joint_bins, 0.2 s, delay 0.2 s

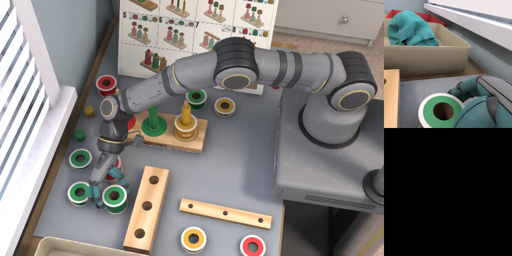R joints -15 66 -9 65 72 59 -70, 544 243 795, -43 39 -82, 67 74 0, 51, tips 13 7 105, 20 71 106, 5 71 105. Torso joints 526. Base. Camera 296 720 1848, 8 -56 -83, -99 -16 2

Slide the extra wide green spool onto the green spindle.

128 108 121 145 132 128 133 115 128 128 128 128 128 128 128 128 128 128 128 128 128
